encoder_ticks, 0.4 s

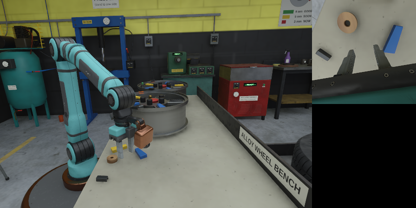R joints 105 -6 120 0 66 -8, -75 -490 50, 0 0 -100, 99 -12 0, 44. Base. Camera -564 -932 435, 82 50 -28, 51 -86 -3
3247,1984,3409,2046,2798,1952,44,0,0,2048

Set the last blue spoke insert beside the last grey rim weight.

3153,1973,3416,2049,2800,2285,44,0,0,2048
